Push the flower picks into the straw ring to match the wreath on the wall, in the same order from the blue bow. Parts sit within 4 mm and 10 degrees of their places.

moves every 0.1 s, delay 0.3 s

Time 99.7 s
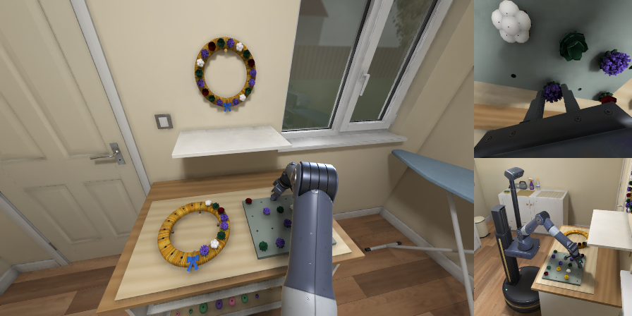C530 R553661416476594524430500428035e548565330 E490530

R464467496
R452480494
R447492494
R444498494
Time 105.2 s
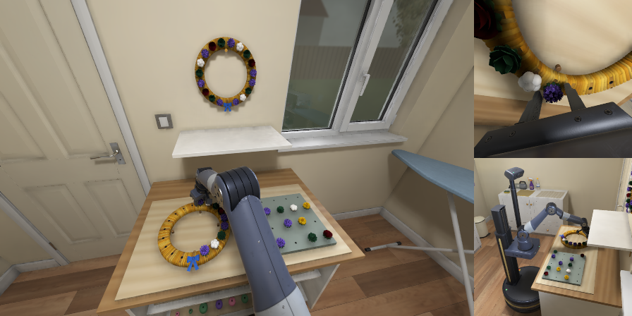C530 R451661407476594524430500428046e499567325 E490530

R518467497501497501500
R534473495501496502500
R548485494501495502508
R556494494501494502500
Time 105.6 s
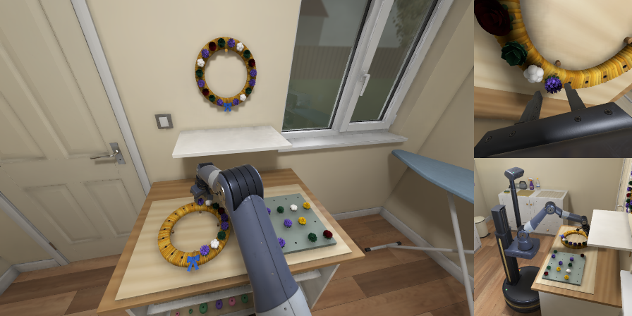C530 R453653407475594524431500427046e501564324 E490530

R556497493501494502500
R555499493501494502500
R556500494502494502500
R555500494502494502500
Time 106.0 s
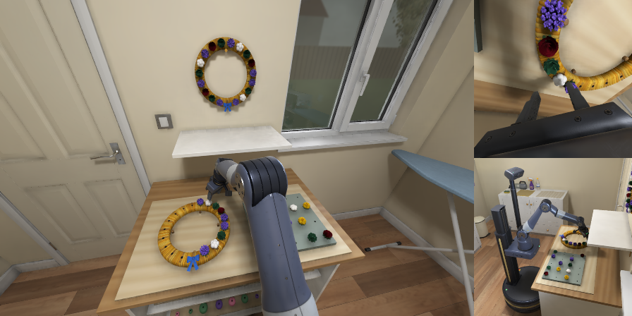C530 R470648405471593523437499423054e512556319 E490530

R555499493501494502500
R554499493501494502500
R555499493501494502500
R555499494501494502500
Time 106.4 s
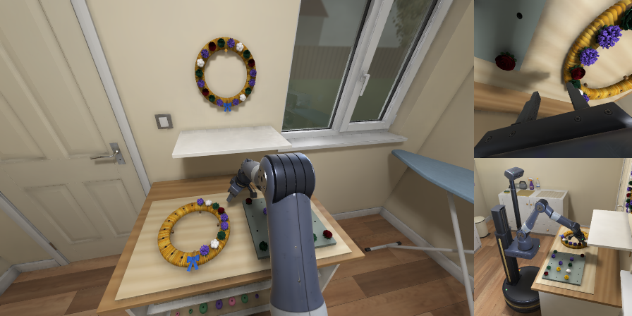C530 R497648402465591522445499417054e524551316 E490530

R556499494501494502500
R554499493502494502500
R554499493502494502500
R555501494501494502500
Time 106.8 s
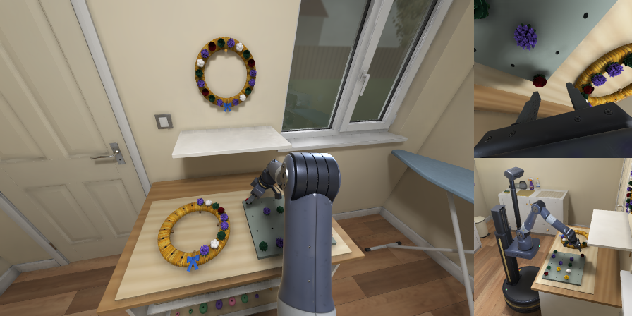C530 R521647399460589520453499412054e535550315 E490530

R553504494501494502500
R544510495501495501500
R533515496501496501500
R518516497
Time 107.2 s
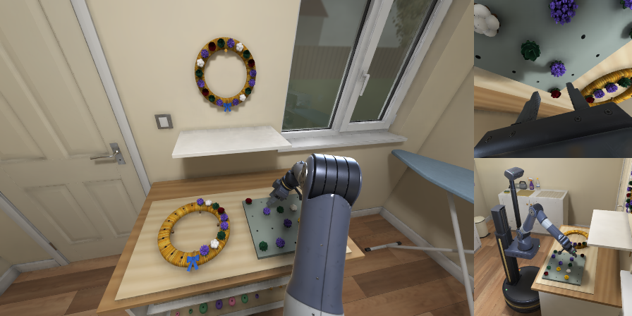C530 R544648396455587518461499408054e547552315 E490530

R508513498
R501507499
hold
hold
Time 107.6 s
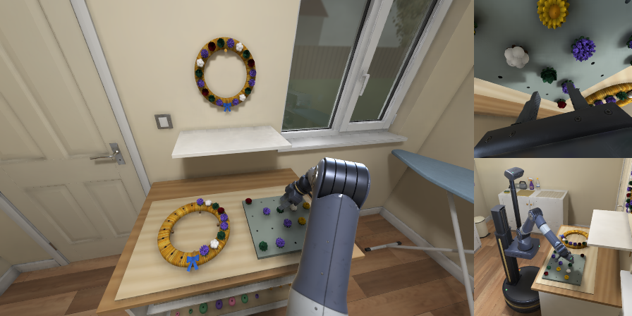C530 R556653394453586517465500406054e555557319 E490530

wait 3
R499500500
hold
R499499499
R499499499
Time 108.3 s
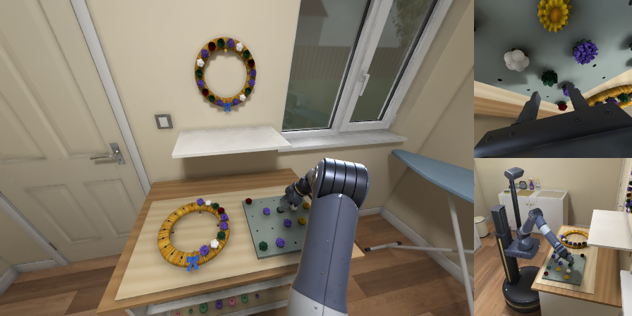C530 R556655394453587517465500406054e556557319 E490530

hold
hold
R501504500
R501508501
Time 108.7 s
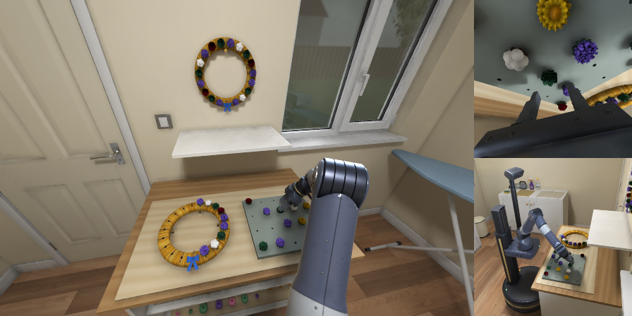C530 R556655394453587517465500406054e555557319 E490530

R500513501
R500515500500500500491
R500514499
R500509499
R500505499
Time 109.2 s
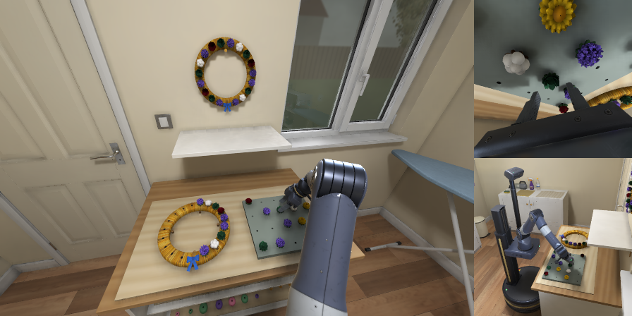C530 R556658395453587517465500406054e556559321 E490530

hold
hold
R500499499500500500460
R500499499500500500460
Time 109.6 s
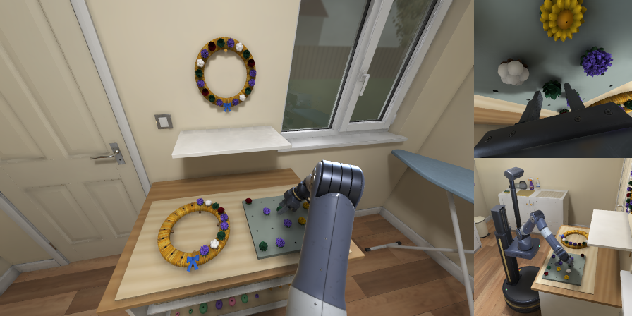C530 R556663395453587517465499406045e557561323 E490530

R500499499501500500460
R500499499501500500464
R500499499500500500500
hold
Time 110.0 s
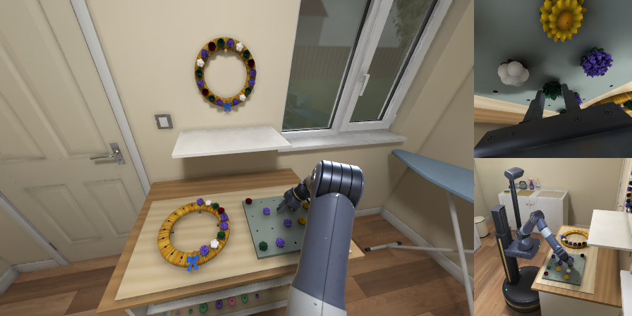C530 R556663395453587517465500406036e557561323 E490530

hold
R499494500
R499486500
R499472499
R497462499
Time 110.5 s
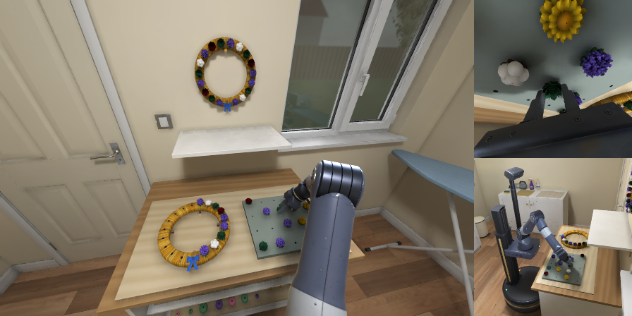C530 R556663395453587517465500406035e557561323 E490530

R485459500
R470465501
R458477502
R450489503
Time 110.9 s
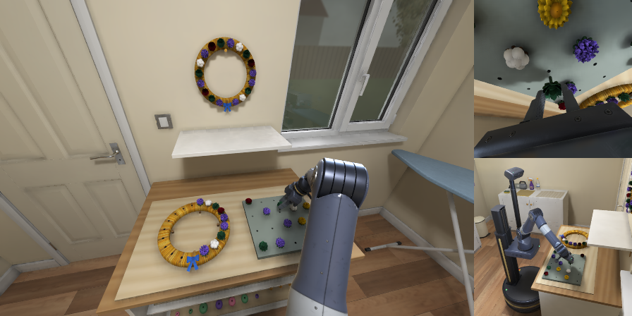C530 R556652395453587517465500406035e555556318 E490530

R448497504
R447499503
R447499503
R447499503
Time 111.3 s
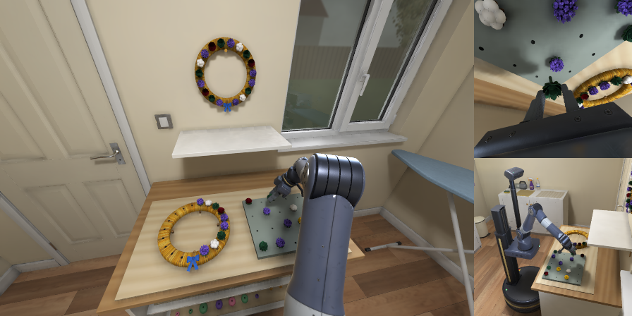C530 R542642396453587517465500406035e546551314 E490530

R447500503
R448500503
R447499503
R447499504
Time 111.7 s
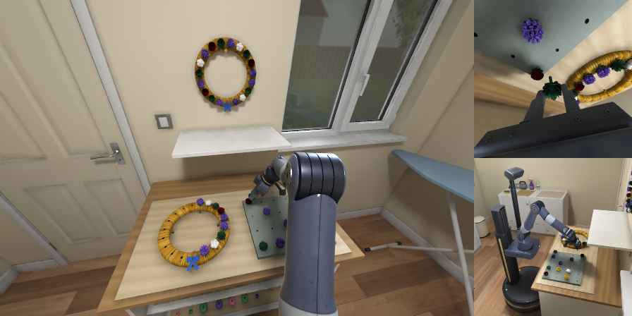C530 R516642398453587517465500406035e536550314 E490530

R447499504
R447499503
R448499503
R447499503
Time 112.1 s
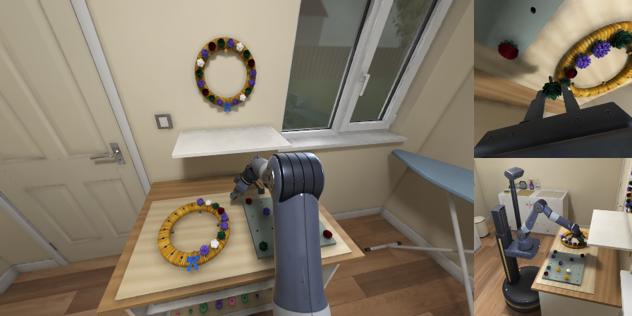C530 R493642400453587517465500406035e527551315 E490530

R447499503
R449499503
R450500503
R450502503
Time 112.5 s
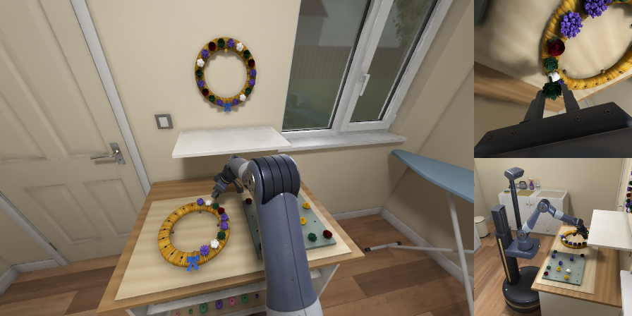C530 R469642402453587517465500406035e517554318 E490530

R460509503500500500500
R472514502
R485514501
R495511499
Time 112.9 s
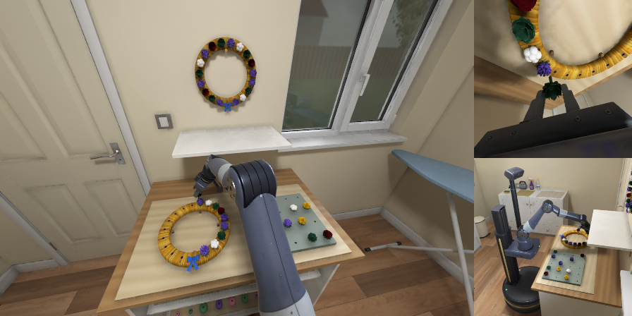C530 R447643404453587517465500406035e506560321 E490530

R500506499
hold
hold
hold
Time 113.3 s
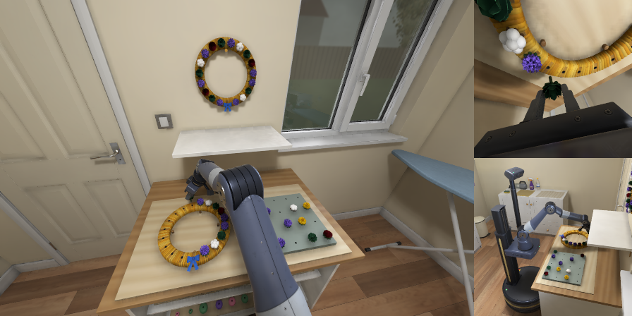C530 R439649405453587517465500406035e501565324 E490530

hold
R502498499
R503498499
hold
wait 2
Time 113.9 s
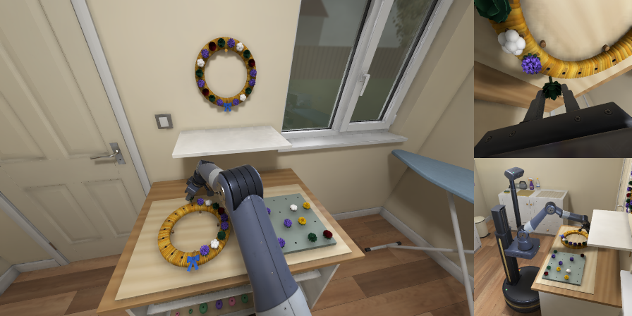C530 R439649405453587517465500406035e501565324 E490530

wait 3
R500506500
R500512501
R500514501
R501512500
R501512499
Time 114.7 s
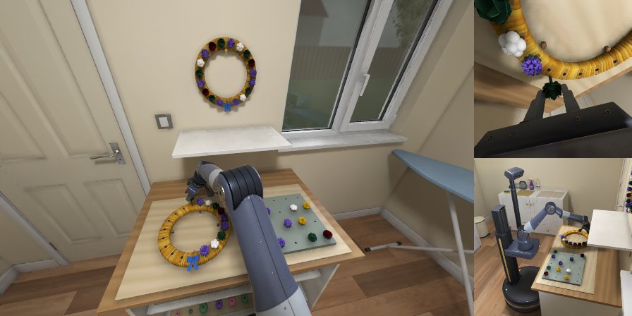C530 R439651405453587517465500406035e501565325 E490530

R501512499
R501514500
R501519500
R500520500
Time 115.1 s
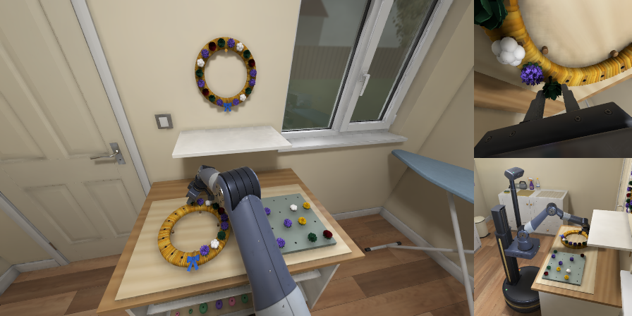C530 R439657405453587517465500406035e500568327 E490530

R501516499
R501513499
hold
R501513499
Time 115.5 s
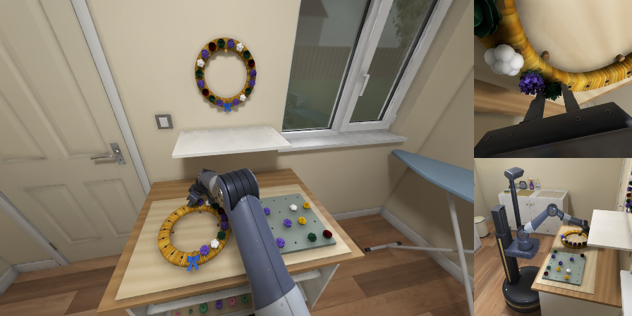C530 R439661406452586518465500406035e499570329 E490530

hold
R501512499
R501505499
R501499499499500498512
R501498499
hold
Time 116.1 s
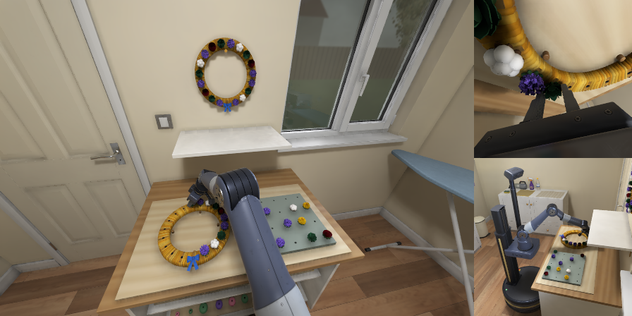C530 R439661406452586518465500406035e499570329 E490530

hold
R501498499
R501496499
R501494500
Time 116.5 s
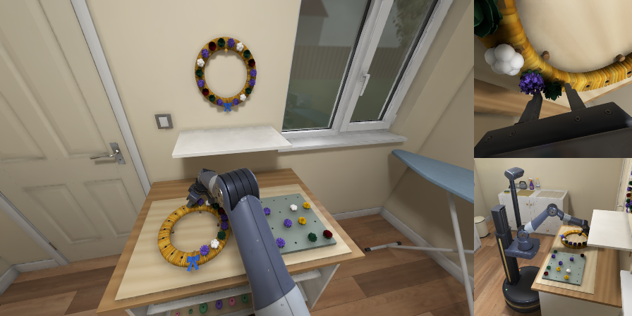C530 R439661405453587517465500406047e499570328 E490530

R501490500
R501486499
R502481499500502500500
R504477500499505500500
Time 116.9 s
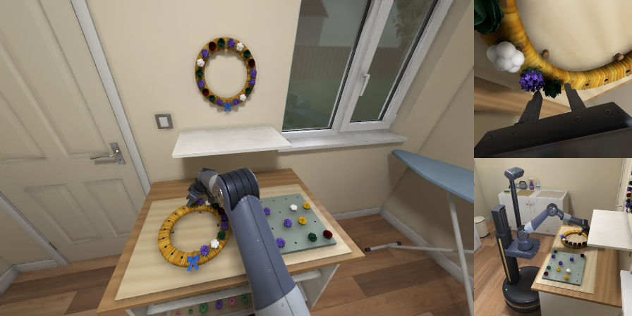C530 R439660405453587517465500406047e500569327 E490530

R512477501499511500500
R522482502498516499500
R529487502498518499500
R532492502498519499507
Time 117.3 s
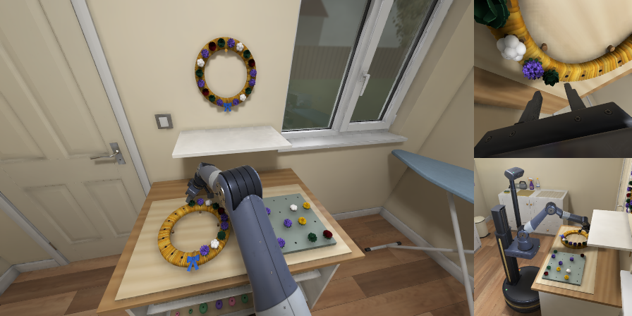C530 R440651405454587519460499408047e501566325 E490530

R533497501498519499500
R533499502498518499500
R533499502498518499500
R534499502498519499500
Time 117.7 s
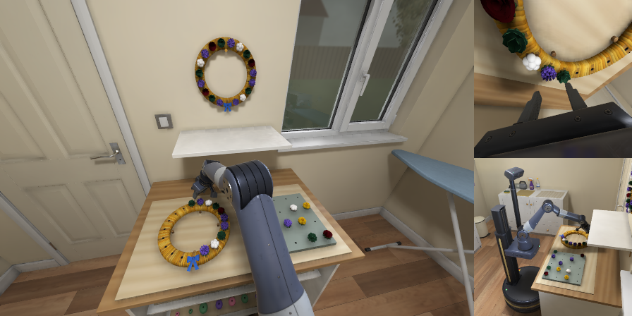C530 R452647407462588528437498423054e505559320 E490530

R533500502498519499500
R533500502498518499500
R534500501498519499500
R534499501498519499500
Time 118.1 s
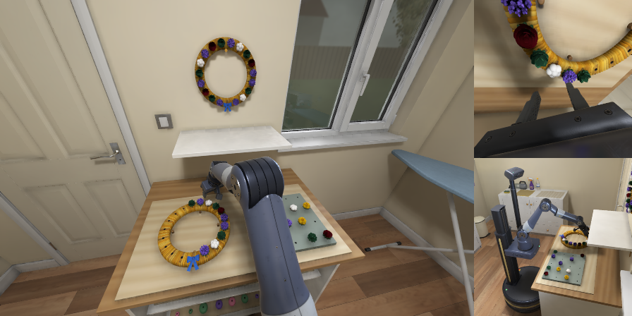C530 R466647408472589535418496443054e510555317 E490530

R533499501498518499500
R533500501498518499500
R533500501498518499500
R533499501498519499500
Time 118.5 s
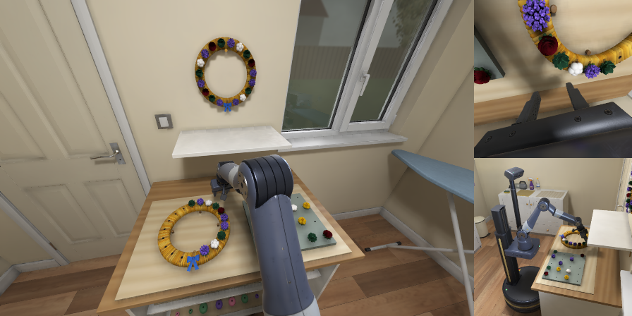C530 R481647408483591538405496468054e514553315 E490530

R534499501498519499500
R534500500498519498500
R533501500498519498500
R532501500498519499500
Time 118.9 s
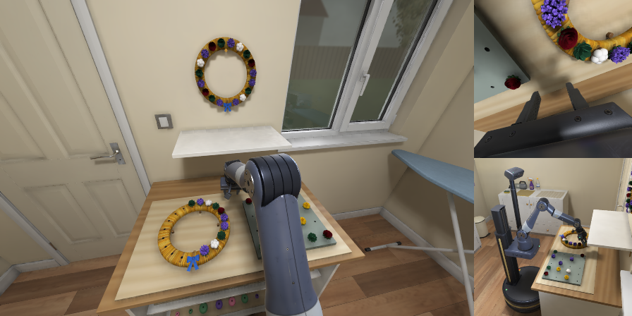C530 R495647409495592539400496496054e517552315 E490530

R531503500498517499500
R528506500498516499500
R522509500498514499500
R517510499499512499500
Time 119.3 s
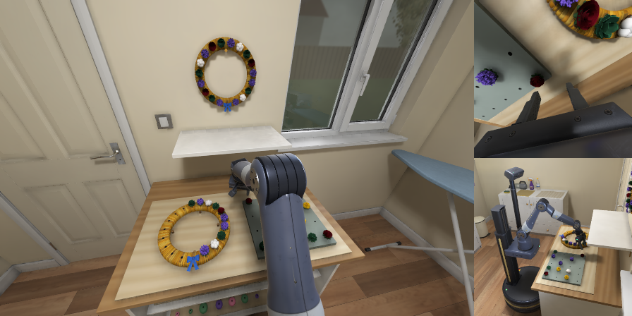C530 R509648409507593535403498524054e520551316 E490530

R511511499499508500500
R505510499
R502507499500501500500
R501504499
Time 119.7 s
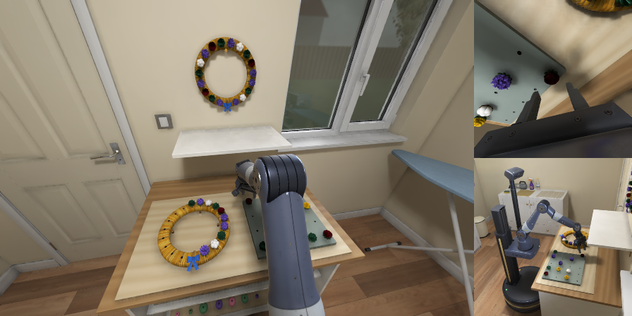C530 R517651409514594531409500541054e522553318 E490530

hold
hold
hold
hold
